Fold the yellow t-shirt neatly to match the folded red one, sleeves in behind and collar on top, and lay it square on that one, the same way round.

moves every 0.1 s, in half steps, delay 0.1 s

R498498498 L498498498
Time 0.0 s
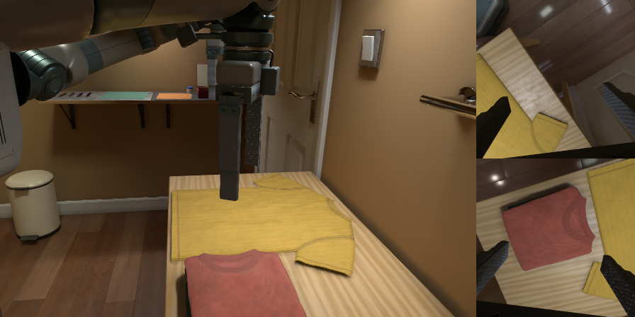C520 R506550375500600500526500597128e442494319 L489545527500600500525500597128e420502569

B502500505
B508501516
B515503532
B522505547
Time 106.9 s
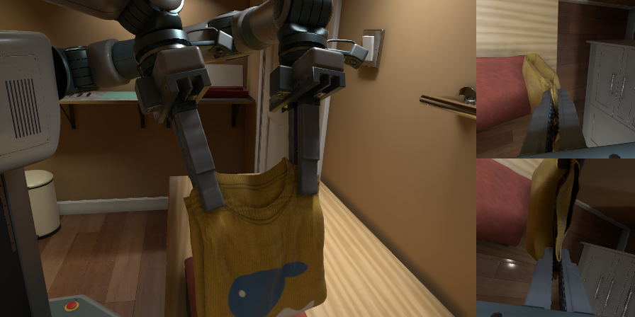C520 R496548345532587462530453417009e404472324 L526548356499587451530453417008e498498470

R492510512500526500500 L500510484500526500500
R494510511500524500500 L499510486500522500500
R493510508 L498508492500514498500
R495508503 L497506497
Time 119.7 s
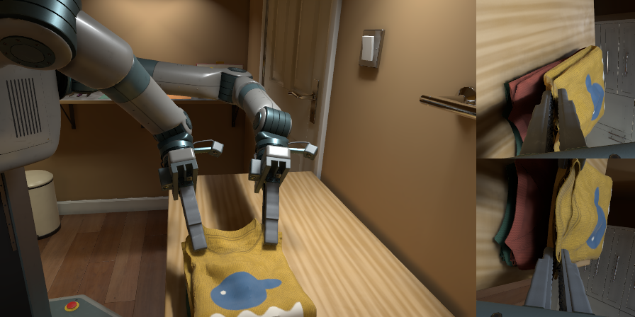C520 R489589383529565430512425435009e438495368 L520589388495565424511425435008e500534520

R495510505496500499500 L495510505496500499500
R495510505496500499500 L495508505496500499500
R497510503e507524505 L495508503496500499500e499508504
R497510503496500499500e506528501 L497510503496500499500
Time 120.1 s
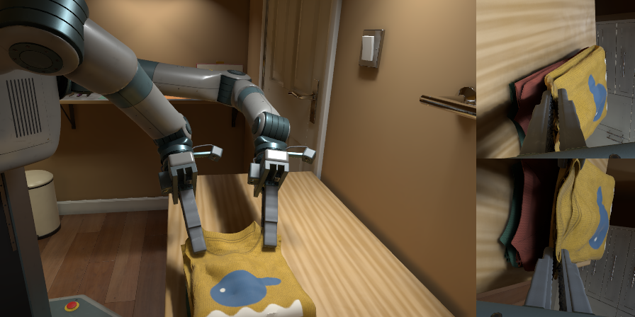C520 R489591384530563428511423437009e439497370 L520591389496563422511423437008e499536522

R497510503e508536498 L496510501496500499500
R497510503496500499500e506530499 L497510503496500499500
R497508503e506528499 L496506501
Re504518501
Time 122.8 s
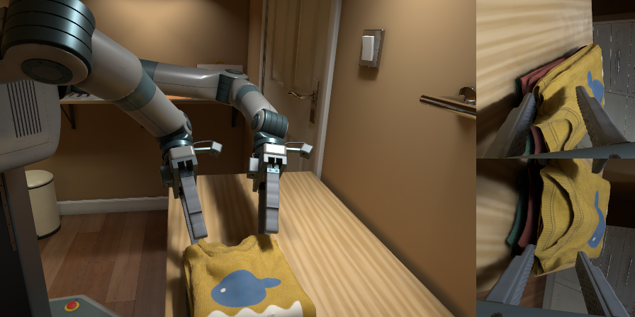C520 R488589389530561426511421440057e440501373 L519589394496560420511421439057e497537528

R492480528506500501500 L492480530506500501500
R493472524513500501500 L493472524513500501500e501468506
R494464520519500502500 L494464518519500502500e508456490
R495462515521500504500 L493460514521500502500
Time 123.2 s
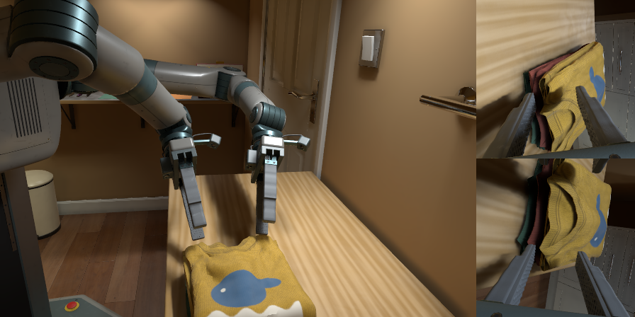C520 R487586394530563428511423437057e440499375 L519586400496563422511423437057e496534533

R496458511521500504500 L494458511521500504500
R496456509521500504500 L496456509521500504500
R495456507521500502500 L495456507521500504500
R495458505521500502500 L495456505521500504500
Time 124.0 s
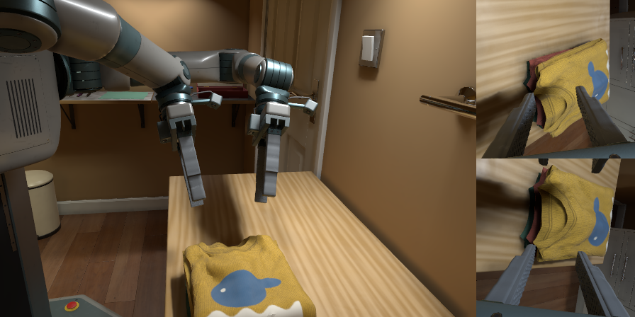C520 R487572398527580447514442420057e434490361 L518572403493580440514442420057e499519525

R498468498515500503500 L498468500515500501500
L498482498
hold
hold
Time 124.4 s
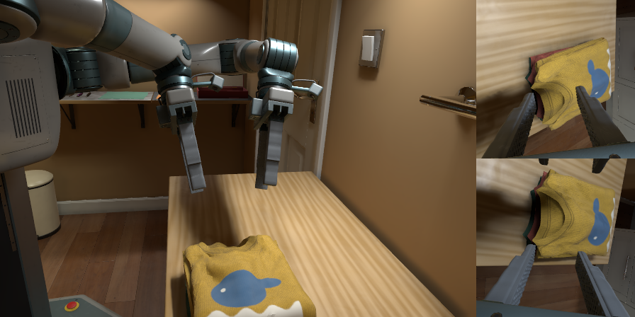C520 R486566398526585454515450415057e432487355 L518566403492585448515450415057e500513520

hold
R488494501502498500504 L492494508502498500504
R478492501504496499511 L488490519504496501511
R467488501506494501500 L482486531507494503500
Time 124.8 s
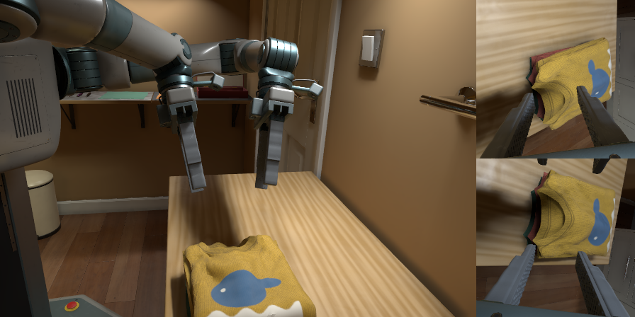C520 R486566398526585455515450415060e432487355 L518566404492585448515450415061e500513520

R462486502509492502509 L480484539509494502509
R455484502509492502500 L477484546509492502500
R451482503509490504510 L474484551509490502510
R447482503511490504500e475484462 L473480555511490504500
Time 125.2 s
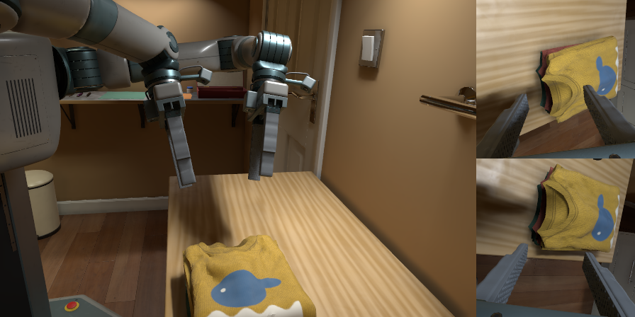C520 R481564398527587460519454413077e429486350 L515564410493587452519454413077e498511524

R444480504511488504511e475486460 L472478557511490504511
R441478503511488504500e473486459 L470478560513488503500
R441478503511488504510 L469478562513488503510
R442478505511490504500 L471480562513488505500e483482534
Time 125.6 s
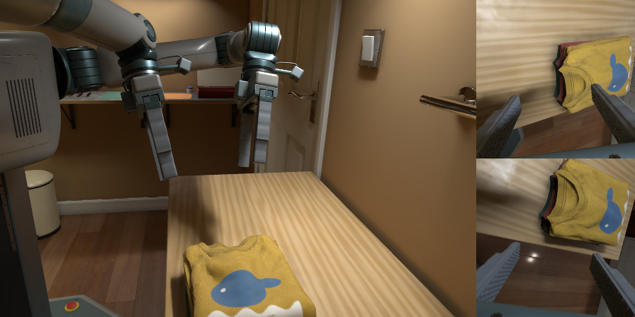C520 R471561399528590467526460412098e424482343 L510561420494590457526460412098e495508531

R442480505511490506509 L471478562511488506509e481480535
R444480504511490506500 L472480559511490504500e481484535
R447482503511490504507 L471480555511490504507
R451482503511490502500 L474482551511490504500
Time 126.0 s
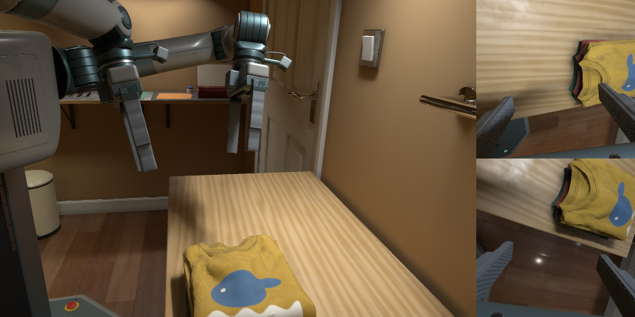C520 R462557400527593475533467412117e420481336 L505557431495593463533467412117e492505539

R455484502509490502505 L477484544511492504505
R461486500507492503500 L480486539509492502500
R467490501507494503500 L483488533507494503500
L488490519504496501500
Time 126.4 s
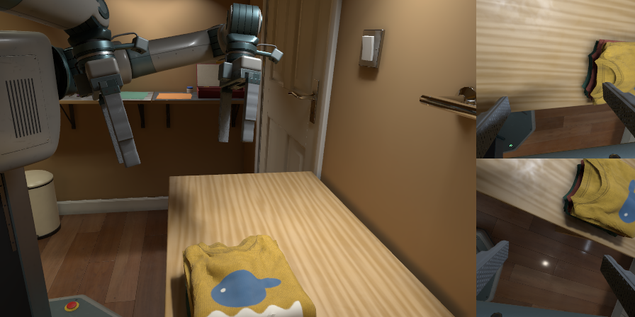C520 R454555400528594482539472412128e415480331 L502555439495595468539473412128e489504543

R488496501
hold
hold
R498498500
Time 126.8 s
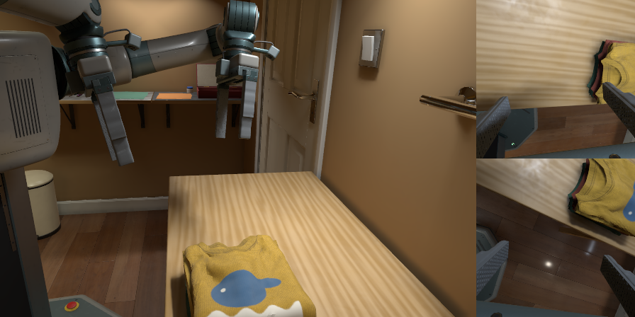C520 R452554400527595484540474412128e414480329 L500554442495595470541474412128e488503544

hold
hold
hold
hold
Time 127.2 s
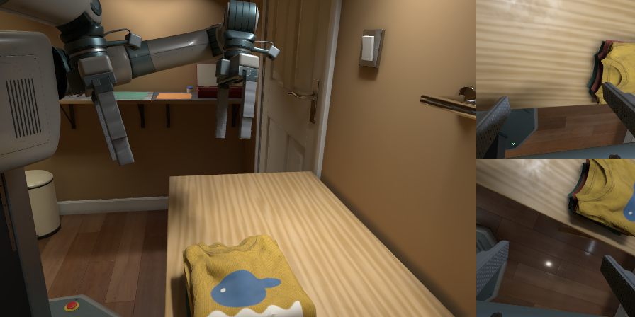C520 R452554400527595484540474412128e414480329 L500554442495595470541474412128e488503544

hold
hold
hold
hold
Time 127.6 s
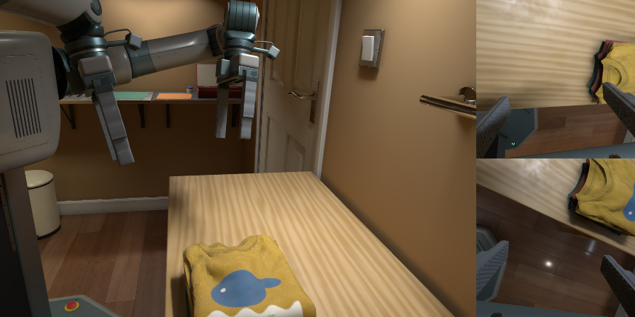C520 R452554400527595484540474412128e414480329 L500554442495595470541474412128e488503544

done
